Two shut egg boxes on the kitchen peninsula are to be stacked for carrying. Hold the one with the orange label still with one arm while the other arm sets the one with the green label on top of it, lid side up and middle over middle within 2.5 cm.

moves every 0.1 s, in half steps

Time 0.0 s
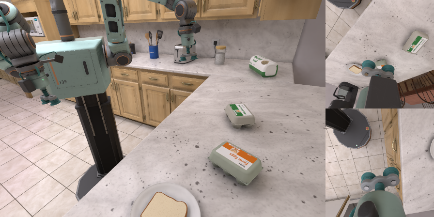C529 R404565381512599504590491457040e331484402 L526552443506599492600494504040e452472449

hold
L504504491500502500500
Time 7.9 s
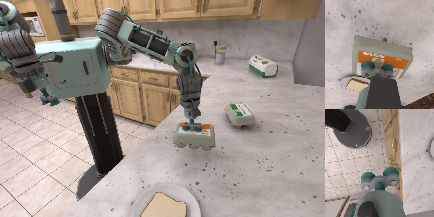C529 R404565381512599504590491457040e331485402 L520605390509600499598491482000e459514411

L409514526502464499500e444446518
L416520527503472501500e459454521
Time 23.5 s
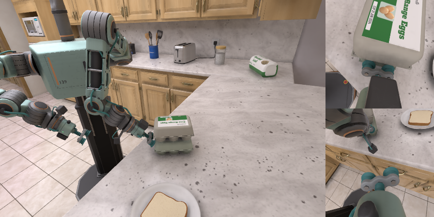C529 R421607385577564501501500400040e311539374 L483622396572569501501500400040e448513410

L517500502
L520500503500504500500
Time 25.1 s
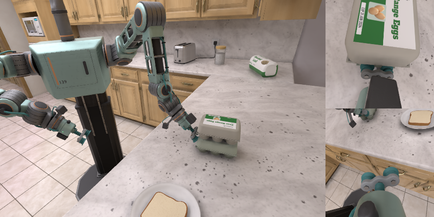C529 R420607385577564501501500400040e311539374 L532622398561569462447500415040e489508428

L575500478500528500500
L572500473500528500500
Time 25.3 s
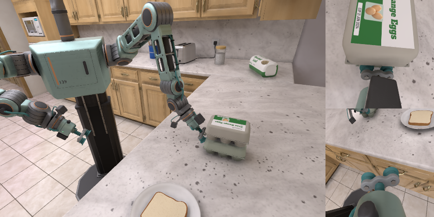C529 R420607385577564501501500400040e311539374 L538622396558569457440500420040e496509433

L569498472500526500500
L562498472500522500500
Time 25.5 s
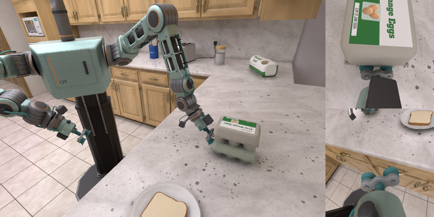C529 R421607385577564501501500400040e311539374 L547622392553569451432501427040e500510436

L554500474498520501500
L545500477498518501500
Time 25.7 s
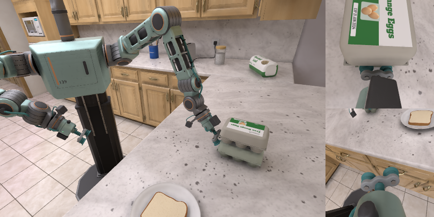C529 R420607385577564501501500400040e311539374 L552622390549569447427500432040e503512438

L537498479500516500500
L527500483500512500500
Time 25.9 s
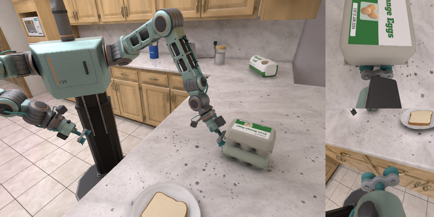C529 R421607385577564501501500400040e311539374 L555622388547569445424500435040e505514439

L517500486500508500500
L509500492
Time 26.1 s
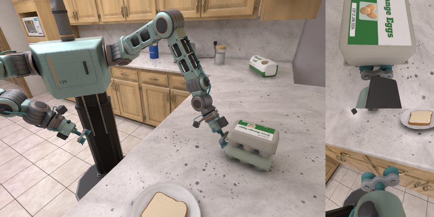C529 R421607385577564501501500400040e311539374 L557622387545569444422500438040e506515439

hold
L502500499
hold
L500498500
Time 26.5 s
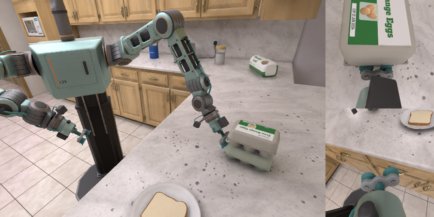C529 R420607385577564501501500400040e311539374 L558622386545569444422500438040e506515439

L493494508
L484488520
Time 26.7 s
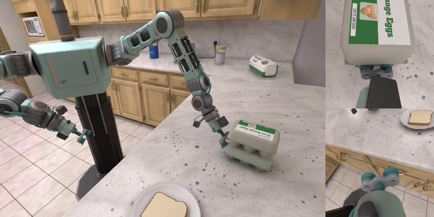C529 R421607385577564501501500400040e311539374 L558621387545569444422500438040e506514440

L474476531502500503500
L469464538505500504500
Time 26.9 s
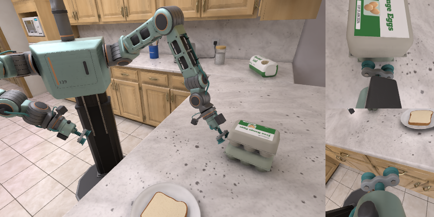C529 R421607385577564501501500400040e311539374 L556620389545569444422500438040e506511442

L466452542511500508500
L465444540517500514500
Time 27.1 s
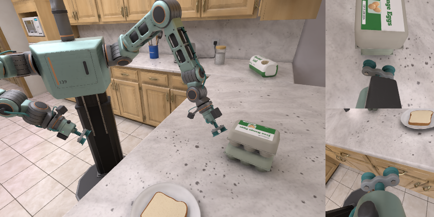C529 R421607385577564501501500400040e311539374 L551614395543573446422500438040e503504444

L471446535518500515500
L478454526516500512500e475448528
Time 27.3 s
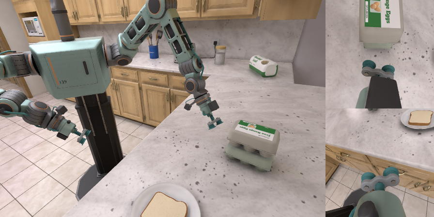C529 R421607385577564501501500400040e311539374 L548609398539577450422500438040e499497447

L486464520512500509500e481462522
L491474512508500507500
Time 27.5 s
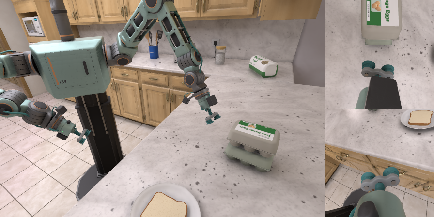C529 R420607385577564501501500400040e311539374 L546603401536582455421500438040e497493450

L495486507
hold
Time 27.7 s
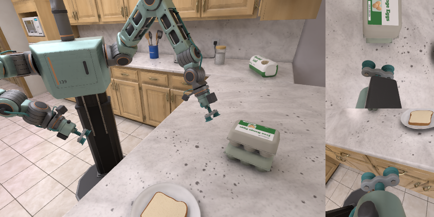C529 R421607385577564501501500400040e311539374 L545602402535583456421500438040e496491451

hold
hold
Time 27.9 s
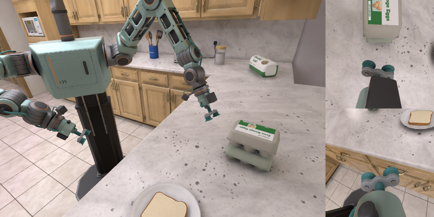C529 R421607385577564501501500400040e311539374 L545602402535583456422500438040e496491451

hold
hold
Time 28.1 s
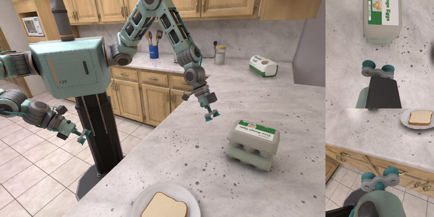C529 R421607385577564501501500400040e311539374 L546602402535583456422500438040e496491451

hold
hold
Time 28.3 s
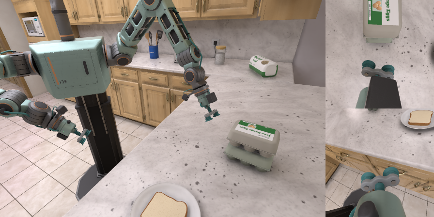C529 R421607385577564501501500400040e311539374 L546602402535583456422500438040e496491451

hold
hold
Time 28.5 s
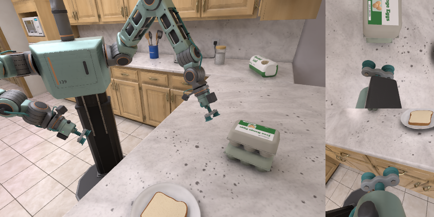C529 R421607385577564501501500400040e311539374 L545602402535583456422500438040e496491451

done
